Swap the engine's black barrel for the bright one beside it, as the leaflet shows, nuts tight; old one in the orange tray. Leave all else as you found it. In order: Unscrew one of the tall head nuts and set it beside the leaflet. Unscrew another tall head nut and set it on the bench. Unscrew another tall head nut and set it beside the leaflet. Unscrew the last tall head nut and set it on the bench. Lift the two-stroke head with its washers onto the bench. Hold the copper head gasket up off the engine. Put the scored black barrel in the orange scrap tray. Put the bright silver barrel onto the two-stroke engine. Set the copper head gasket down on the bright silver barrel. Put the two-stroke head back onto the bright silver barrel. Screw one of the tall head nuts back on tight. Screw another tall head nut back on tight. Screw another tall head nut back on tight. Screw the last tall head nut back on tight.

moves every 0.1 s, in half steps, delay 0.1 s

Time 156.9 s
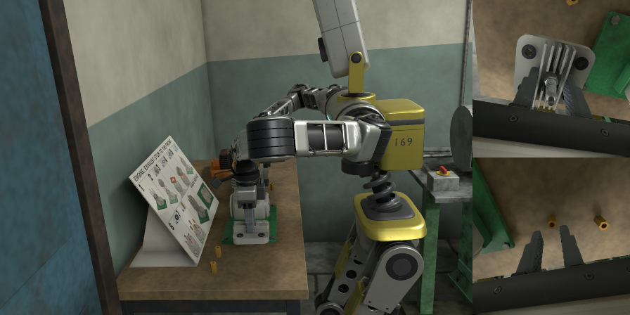C517 R515641611500600500510500599025e557573668 L498630511500600500510500599035e511552444

L500404532e505456520
L498404532500500500500e503458522
L500404532e505456526
L499406534e504454530
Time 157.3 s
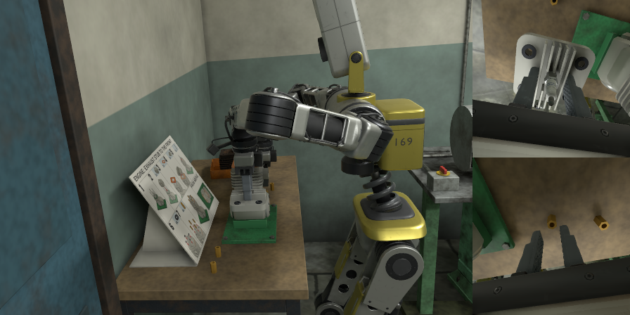C517 R515641611500600500510500599025e557573668 L498609518500600500510500599035e512542448

L499410540e503456535
L500414551e499458547
L502422561e495460559
L500436574e490464571
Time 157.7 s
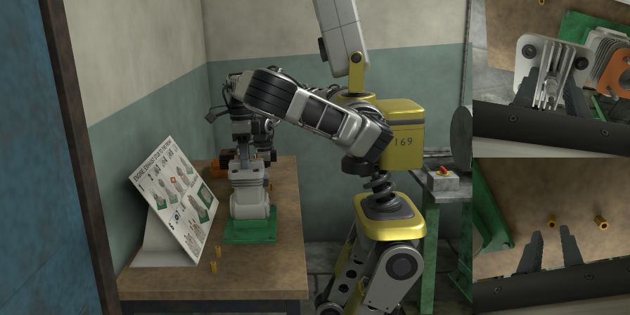C517 R515641611500600500510500599025e557573668 L498588528500600500510500599035e512530459

L499452585e488470582
L500468593e488478590
L501482597e489486592
L502502592e490496590
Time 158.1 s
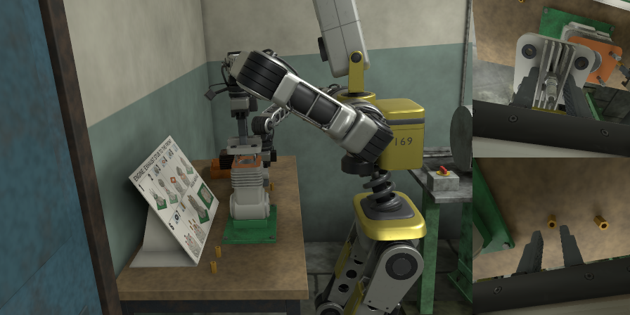C517 R515641611500600500510500599025e557573668 L498580544501600499510501599035e510526473

L502518582e491506579
L500530551e491512547
L498532520e491512518
L499522503e494508502
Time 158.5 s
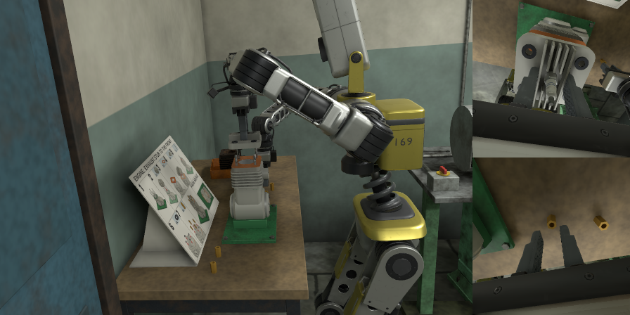C517 R515641611500600500510500599025e557573668 L499583560500600499510501599035e508527489

Le499502498
hold
hold
hold
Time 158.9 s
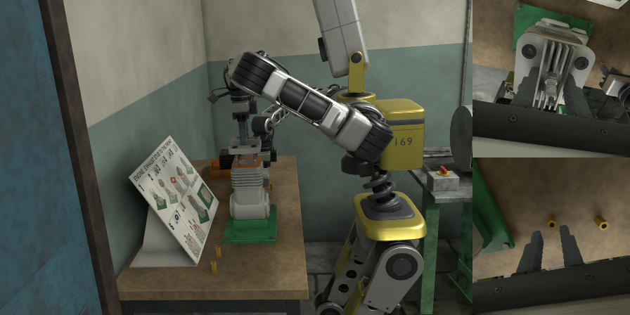C517 R515641611500600500510500599025e557573668 L499586561500600500510500599035e507528489

L501502497
L501506497
L501508497
L499506498
L500508500
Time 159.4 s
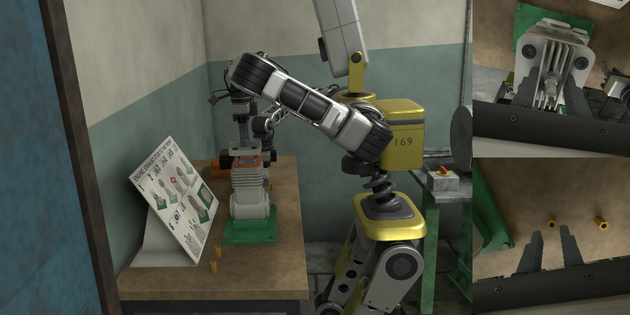C517 R515641611500600500510500599025e557573668 L499588560500600500510500599035e507528489

L500508500
L502510499
L502508499
L500508500
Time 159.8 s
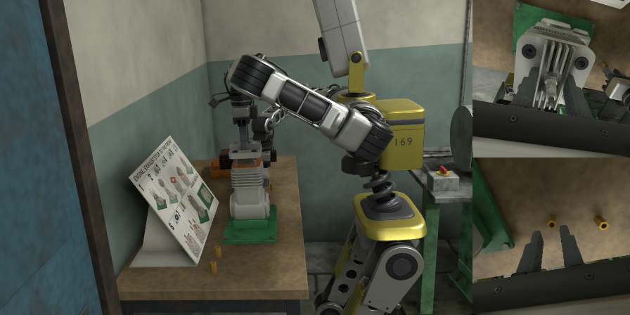C517 R515641611500600500510500599025e557573668 L499590560500600500510500599035e506529489

L500508500
L500508500
L500508500
L500508500
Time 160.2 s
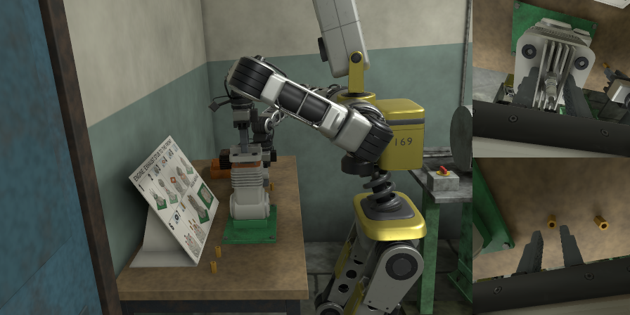C517 R515641611500600500510500599025e557573668 L499592560500600500510500599035e505530489

L502508499
L502506499
L500506500
L500508500
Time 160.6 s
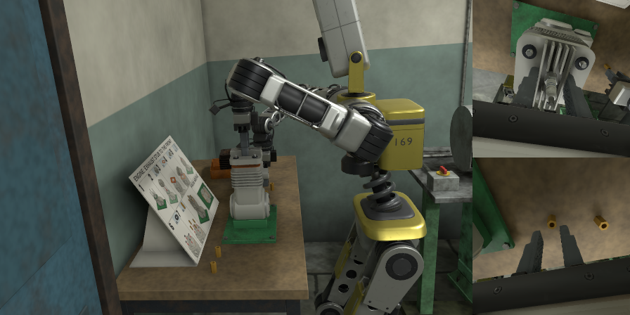C517 R515641611500600500510500599025e557573668 L499595560500600500510500599035e505531489

L500508500
L500504500
hold
hold
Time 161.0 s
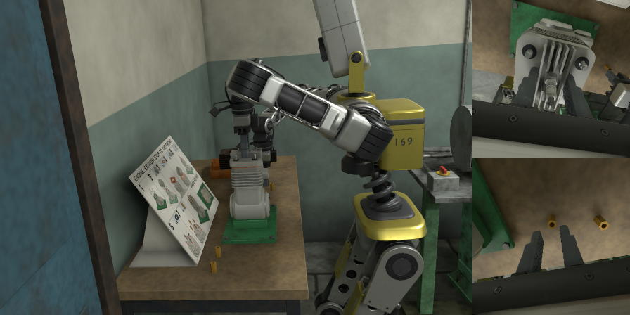C517 R515641611500600500510500599025e557573668 L499596560500600500510500599035e504532489

L500498500
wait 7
L500500500500500500519
hold
hold
hold
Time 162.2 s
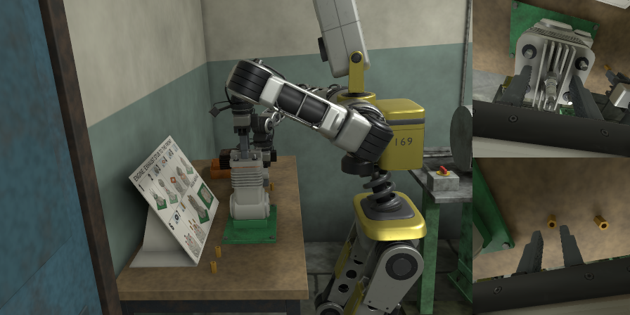C517 R515641611500600500510500599025e557573668 L499596560500600500510500599054e504532489

L500496500
L502478499
L502458499
L500438500
L498428501
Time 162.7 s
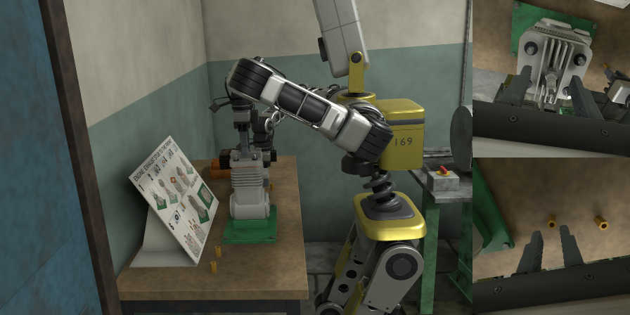C517 R515641611500600500510500599025e557573668 L499592560500600500510500599054e505530489

L500436500
L500456500
L500478500
hold
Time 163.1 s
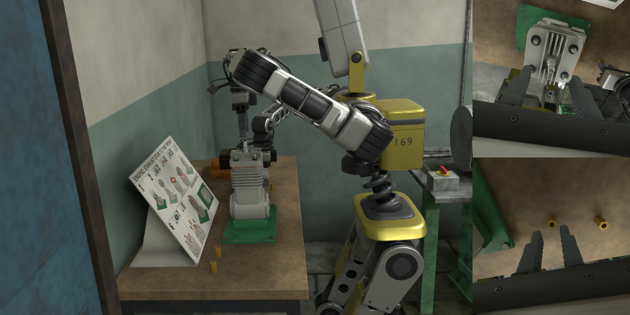C517 R515641611500600500510500599025e557573668 L499579560500600500510500599054e508526489

hold
R500502500 L499500496
R499520503500502500500 L489498479e504494482
R499538503 L475494456500500500471
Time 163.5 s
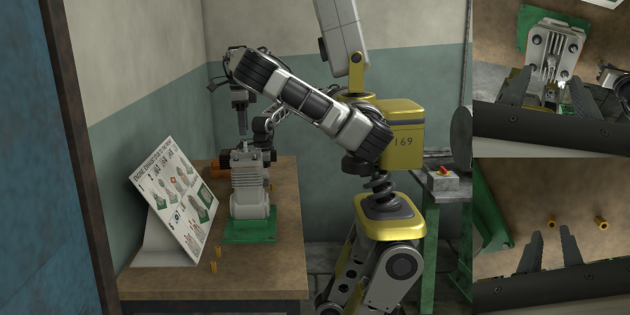C517 R515641611500600499510501599025e557573668 L499578560500600500510500599054e508526488

R498542501 L462500432
R498536501 L455512416
R500522500 L453530410
R500508500500500500482 L455548416e497530429
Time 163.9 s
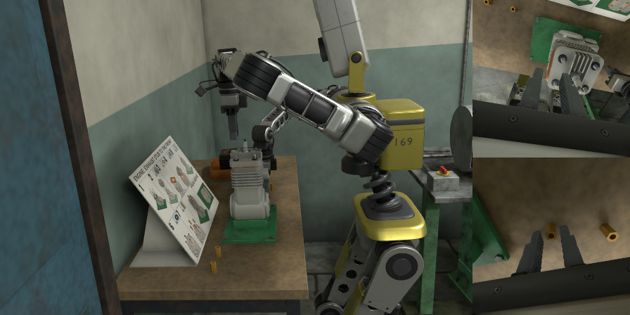C517 R514649612500600500511500599025e556576668 L490579545500600500510500599025e508528477

L461566429e497532442
L467578439
L473590450
L477596457
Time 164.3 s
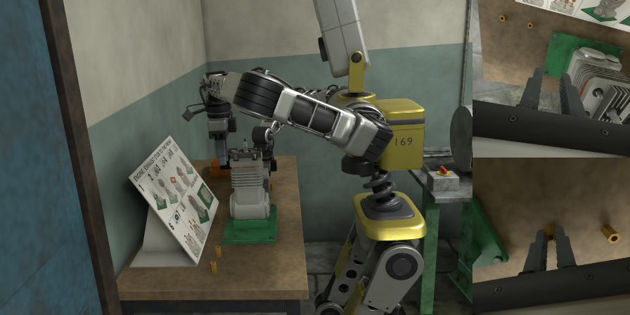C517 R514650612500600500511500599013e556576668 L482594530500600500510500599025e507535463

L481598462
L482600466e493542479
L483602470e493540485
L483600470
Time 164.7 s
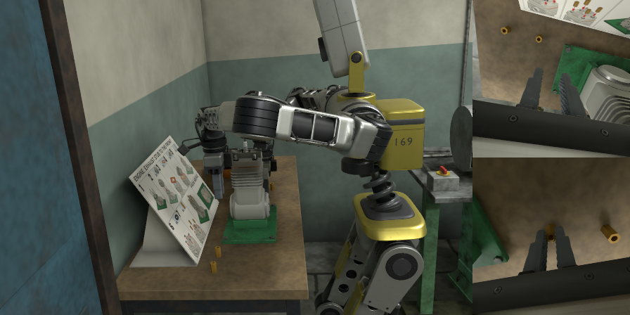C517 R514650612500600500511500599013e556576668 L478615522500600500510500599025e505546457

L486598471
L487592473
L489574479
L490552484
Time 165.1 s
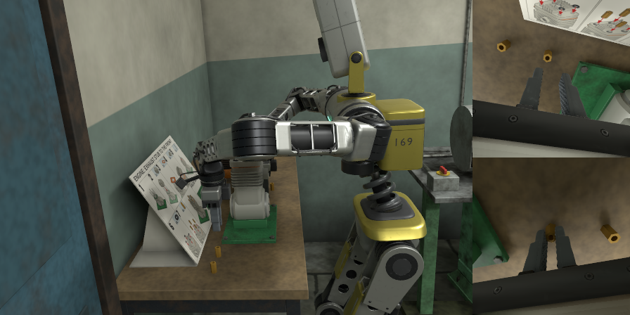C517 R514650612500600500511500599013e556576668 L475635516501600500510500599025e503556454

L496528493
Le499498503
L500500500
hold
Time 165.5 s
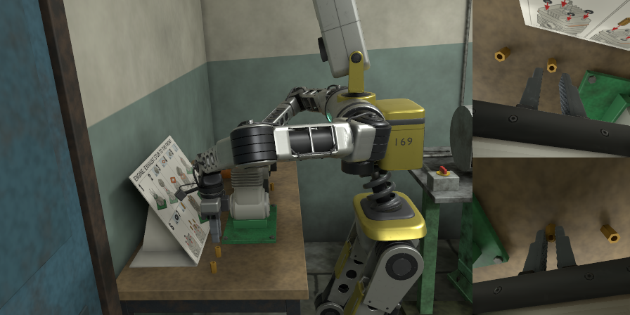C517 R514650612500600500511500599013e556576668 L474641515500600500510500599025e503559454

hold
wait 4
R499476498500498500500
R499450496500496500500
R496424489500488500500
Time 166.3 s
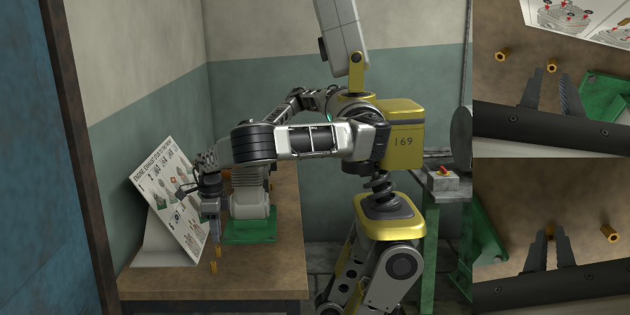C517 R514648612500600499510500599013e556576668 L474641515500600500510500599025e503559454

R497410478500482500500
R494402468500478500500
R493400460500476500500
R492400458502474499500e452460478
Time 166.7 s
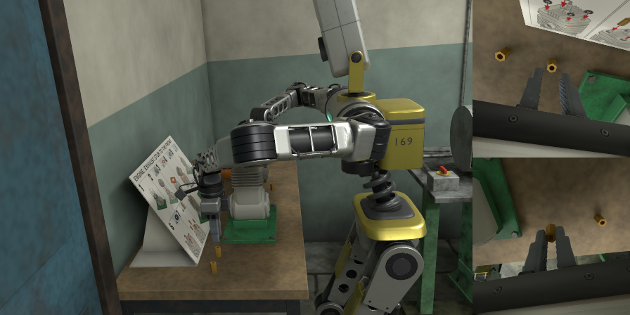C517 R513630607500600499499501600013e554570667 L474641515500600500510500599025e503559454

R494402456502474499500e449454473
R492404452500476500500e449452469
R492406450499478498500
R490408446499478498500
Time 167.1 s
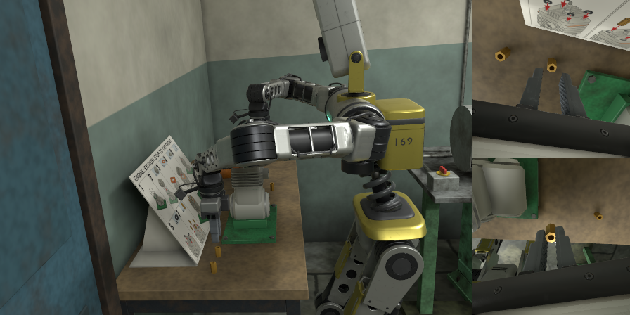C517 R512606597500600500478500598013e541559660 L474640515500600500510500599025e503559454

R489410442500476500500
R490412438500476500500
R488416434500476500500e454444439
R486422429500476500500e465430434
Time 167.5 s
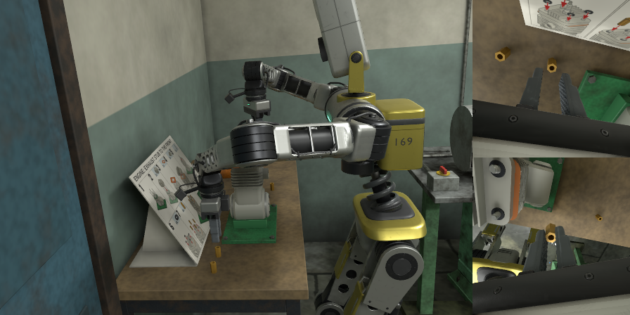C517 R509587584500600500462500592013e530548649 L474641515500600500510500599025e503559454

R487436424498476501500e469438432
R490486438498474501500e470474449
R492536456498474501500
R495554480500482500500
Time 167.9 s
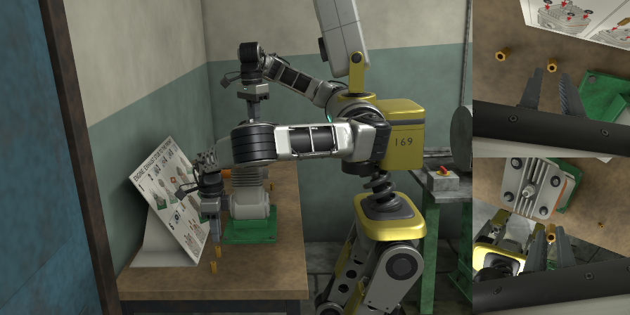C517 R507577571500600500447500585013e525540639 L474640515500600500510500599025e503559454

R498544494500492500500
R500524500
hold
R500500500
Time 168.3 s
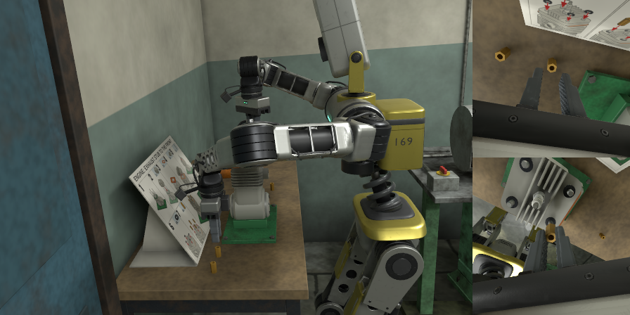C517 R507586568500600500440500580013e522545637 L474641515500600500510500599025e503559454

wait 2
R502504499
R502508499
R502510499
R500510500
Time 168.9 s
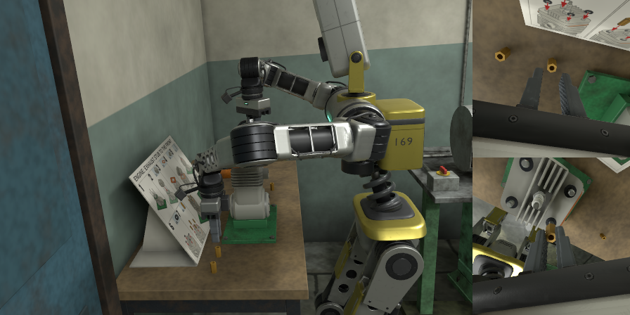C517 R507587568500600500440500580013e522545638 L474641515500600500510500599025e503559454

R500510500
R500512500
R500512500
R500510500
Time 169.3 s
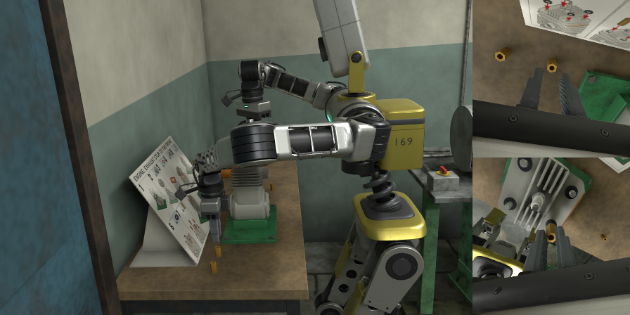C517 R507589568500600500440500580013e522546638 L474641515500600500510500599025e503559454

hold
hold
R500502500500540500500
R500502500500582500500e509482503
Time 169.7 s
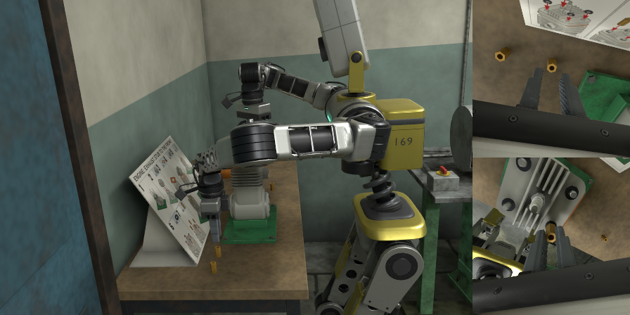C517 R507591568500600500440500580013e522547638 L474640515500600500510500599025e503559454

R500502500500604500500
R500502500500612500500
R500502500500614500500e513474500
R500502500500614500500
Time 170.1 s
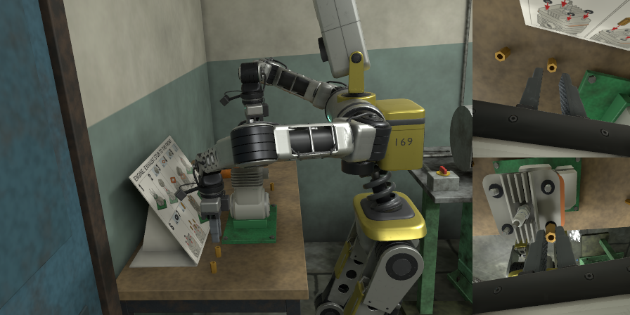C517 R507591568500600500505500600013e523543638 L474641515500600500510500599025e503559454

R500502500500614500500
R500502500500614500500e514472497
R500502500500614500500
R500502500502614499500
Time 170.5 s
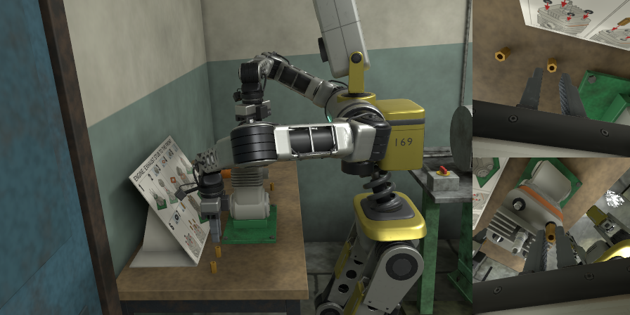C517 R507591568500600499577500563013e526537638 L474640515500600500510500599025e503559454

R500502500502614499500e513472494
R500502500500616500500
R500502500500616500500e516468492
R500502500500614500500
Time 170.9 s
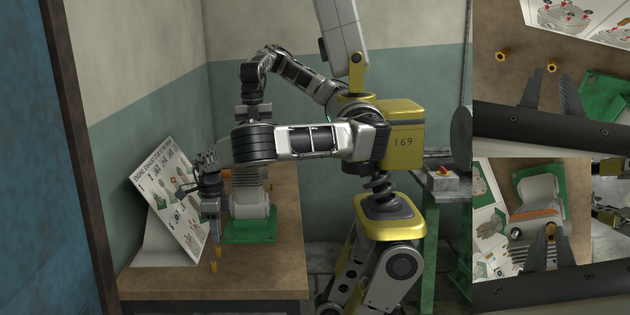C517 R507591568500600500599500485013e529531637 L474640515500600500510500599025e503559454

R502502499500614500500
R502502499499614498500e519468487
R502502499499614498500
R502502499500614500500
